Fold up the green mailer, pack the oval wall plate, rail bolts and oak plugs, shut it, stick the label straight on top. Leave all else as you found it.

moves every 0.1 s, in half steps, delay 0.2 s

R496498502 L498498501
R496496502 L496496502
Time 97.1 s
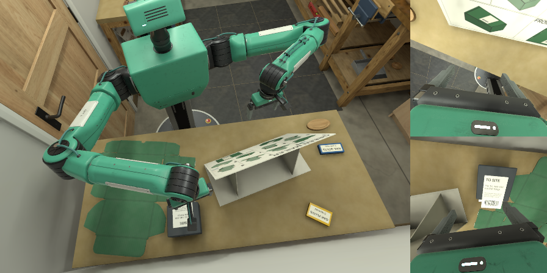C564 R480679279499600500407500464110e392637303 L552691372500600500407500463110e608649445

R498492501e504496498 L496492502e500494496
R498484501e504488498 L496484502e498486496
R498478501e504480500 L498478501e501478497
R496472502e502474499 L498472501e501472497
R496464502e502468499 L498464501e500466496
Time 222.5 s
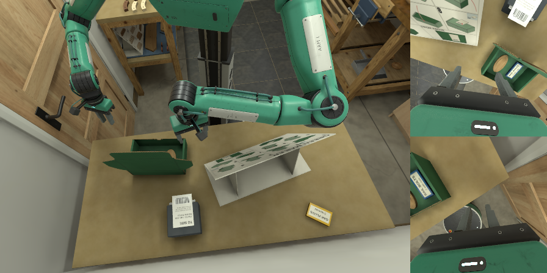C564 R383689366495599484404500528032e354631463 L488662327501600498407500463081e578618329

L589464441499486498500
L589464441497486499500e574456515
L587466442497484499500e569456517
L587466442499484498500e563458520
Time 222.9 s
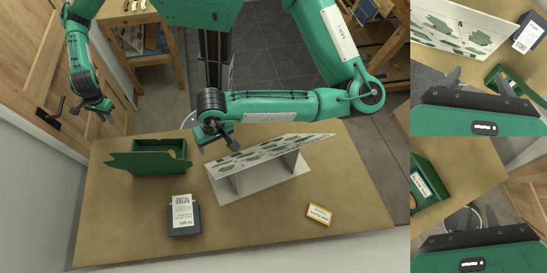C564 R383689366495599484404500528032e354631463 L507655313502600497412500453081e595610332

L587466442499484498500
L589466441499484498500
L590470442499484498500
L592480443497484499500
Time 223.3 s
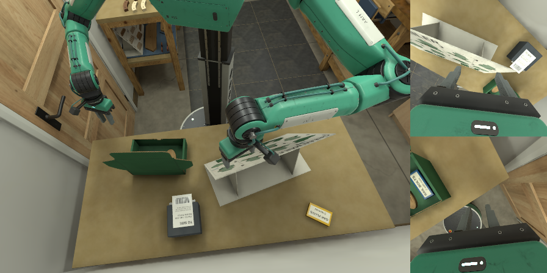C564 R383689366495599484404500528032e354631463 L526648300503600497418501443081e609602337

L594494447497484499500
L593518454499482498500
L592540461499482498500
L585560469496484497500e530496530
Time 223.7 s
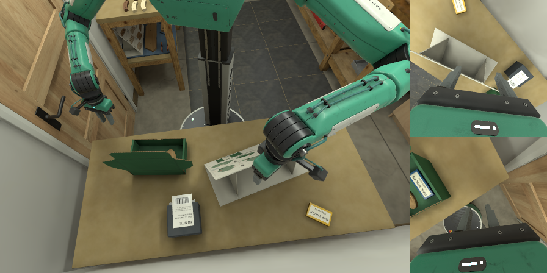C564 R383689366495598484404500528032e354631463 L543648290504600497424501435081e619597344

L580570476496484497500
L575576481497484499500
L573578482499484498500
L575578481499484498500
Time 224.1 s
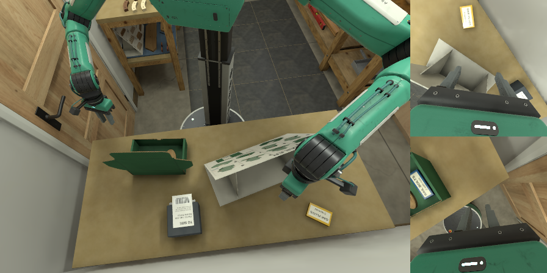C564 R383689366495599484404500528032e354631463 L563665283505600497434501425081e625597350

L575578481497486499500
L576578483497486499500
L574578483497484499500
L573578482497484499500
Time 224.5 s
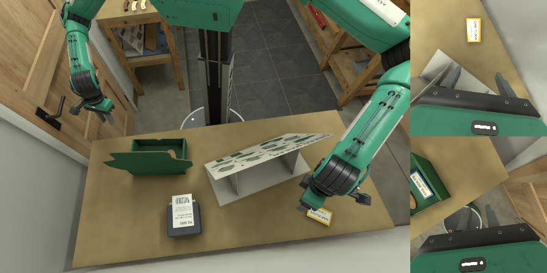C564 R383689366495599484404500528032e354631463 L579682278506600497442501418081e627600354

L573578482497484499500e487522495
L575578481497484499500
L572572483497486499500
L542544490
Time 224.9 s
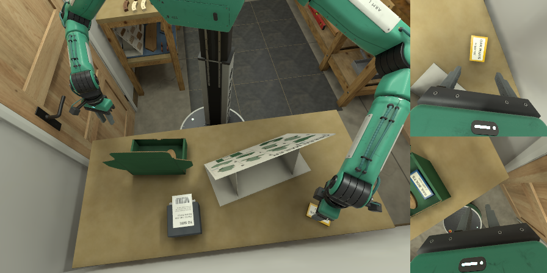C564 R383689366495598484404500528032e354631463 L593697274507600496451500413081e625604354

L514514497
hold
hold
L497496504
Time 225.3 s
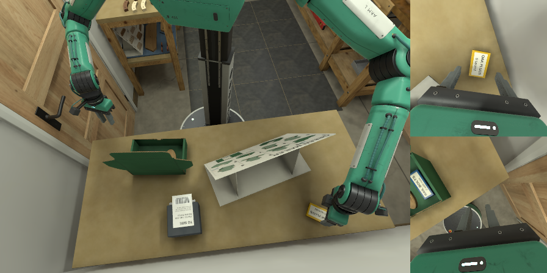C564 R383689366495599484404500528032e354631463 L599703272507600496454500411081e623607354

hold
L498514501500498500500
L499544498501498497500
L497564499
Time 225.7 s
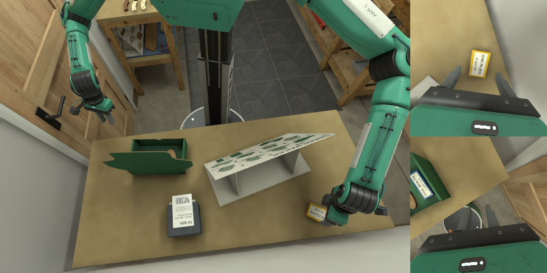C564 R383689366495599484404500528032e354631463 L599704272507600496454500411081e623607354

L497564499
L498550501
L499534503
L500518504
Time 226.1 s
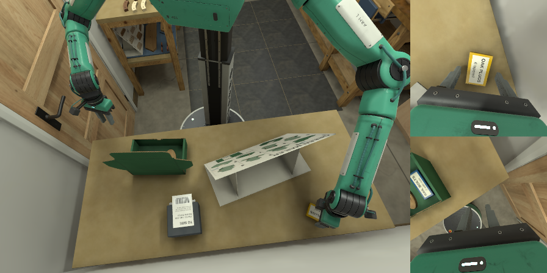C564 R383689366495599484404500528032e354631463 L599718271508600497455501411081e616615352

hold
hold
L498498501498500501460
L498498501498500501460
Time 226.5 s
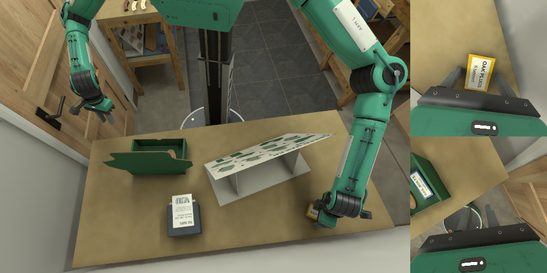C564 R383689366495599484404500528032e354631463 L599720271508600497455501411081e615616351

L499498503500500500460
L497496504500500500460
L497496504500500500490
L499496503500500500490
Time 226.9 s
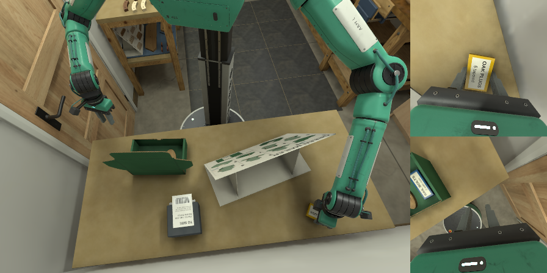C564 R383689366495599484404500528032e354631463 L599720271508600496455500411053e615617351

L499498503499500498490
hold
L497498504500500500500
hold
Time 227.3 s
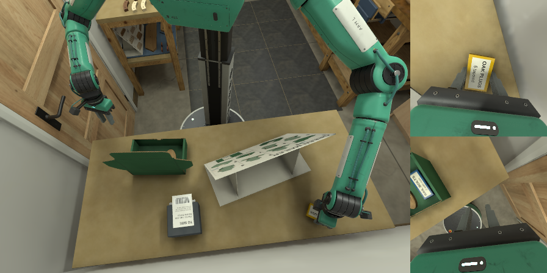C564 R383689366495599484404500528032e354631463 L599720271508600496455500411053e615617351

hold
L499496503
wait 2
L497496504
hold
L497496504
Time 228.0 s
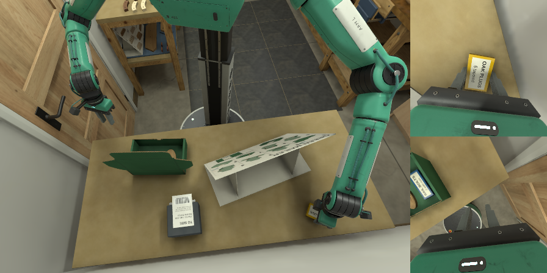C564 R383689366495599484404500528032e354631463 L599720271508600496455500411053e615616351

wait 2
L496452502
L489408505500502500500e536452505
L474388511500506500500e540442505
L452396517500510500500
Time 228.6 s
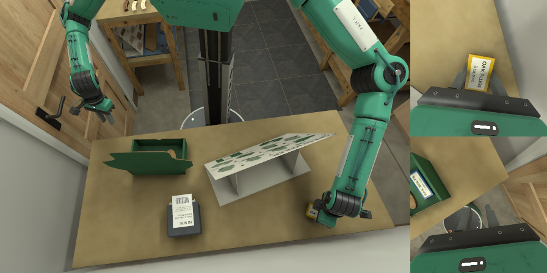C564 R383689366495599484404500528032e354631463 L598711271508600496454500411053e620611353

L436406520500512500500
L428414522503514501500
L424416522503514501500
L422414523500514500500
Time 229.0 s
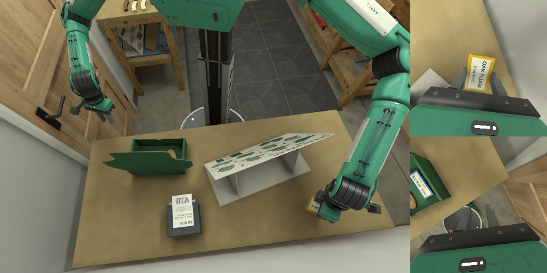C564 R383689366495599484404500528032e354631463 L586692275508600495447500415053e625603354

L422414523500514500500
L423418525500516500500
L423418525500516500500
L422416523500514500500e482488473
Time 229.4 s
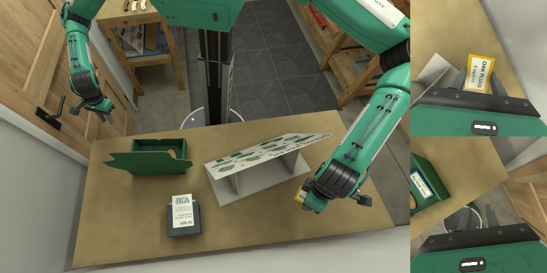C564 R383689366495599484404500528032e354631463 L573676279507600494440500420053e626599353

L424416522503514501500e478488469
L425418524503516501500e475492468
L422422527500516500500e470498466
L418428532500516500500e466498463
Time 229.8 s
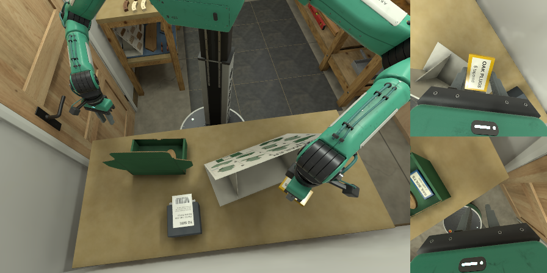C564 R383689366495599484404500528032e354631463 L557659283507600494431500427053e623596348

L412442539500516500500
L407460546500516500500
L404480554500516500500
L403496561500516500500
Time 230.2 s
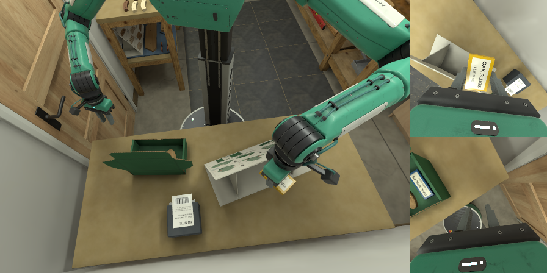C564 R383689366495599484404500528032e354631463 L540646290506600493423500436053e616597341

L405510565500514500500
L407516566502514499500e439528466
L407518566502514499500
L407514564500516500500
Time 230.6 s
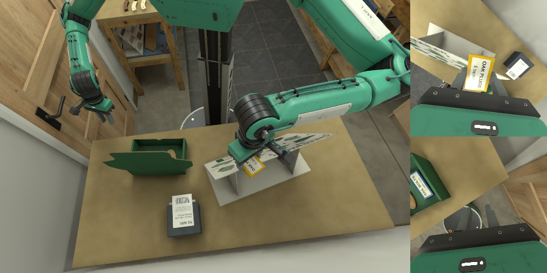C564 R383689366495599484404500528032e354631463 L520646303505600492417500445053e604603334

L407516564501516502500
L406516566501514502500
L407516566500514500500e416524474
L407516564500514500500e413498467
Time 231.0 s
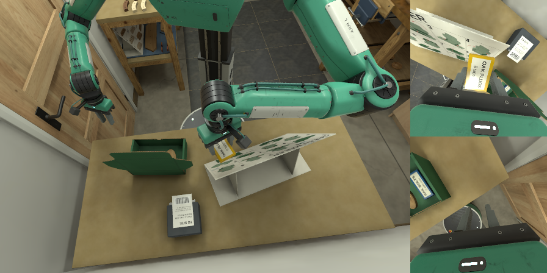C564 R383689366495599484404500528032e354631463 L501650316504600493411501455053e588610328

L407516564500516500500e412498470
L407516564501516502500e406512482
L407518566501514502500e403524492
L407520561500514500500e399524498
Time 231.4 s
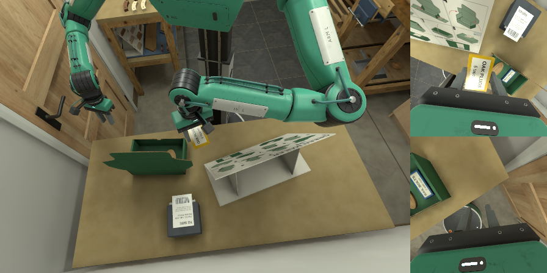C564 R383690366495599484404500528032e354631463 L481653329504600492406501465053e568611323

L407528550498516501500e402522504
L404538536499516503500e406518508
L407552515501516502500
L411562495500518500500
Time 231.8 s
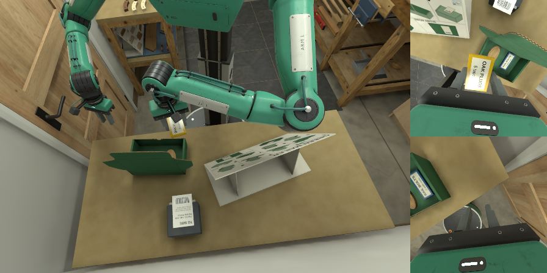C564 R383689366495599484404500528032e354631463 L462659341503600492403500475053e547616324

L417568476498516501500
L423572466499516503500
L429572459499514503500
L431574458499514503500
